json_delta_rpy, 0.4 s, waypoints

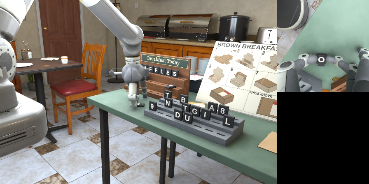R 606 34 9, 5 -5 -100, 83 56 1, 24, tips 0 -28 158, 30 112 166, 0 19 160, -30 107 170. Base. Camera -73 -571 340, 72 63 -29, 66 -75 1

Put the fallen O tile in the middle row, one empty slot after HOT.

{"arm": {"position": {"x": -1.5, "y": -1.3, "z": 10.0}, "rotation": {"roll": -0.4, "pitch": 0.5, "yaw": -0.6}, "grip": 0.06, "thumb": {"thumb_x": 0.0, "thumb_y": 2.5, "thumb_z": -1.3}, "index": {"index_x": 0.0, "index_y": -7.0, "index_z": 4.0}, "middle": {"middle_x": 0.0, "middle_y": -3.8, "middle_z": -1.4}, "ring": {"ring_x": 0.0, "ring_y": -1.7, "ring_z": 1.3}}, "base": {"forward": 0.2, "left": 0.0, "turn_left": -0.1}}
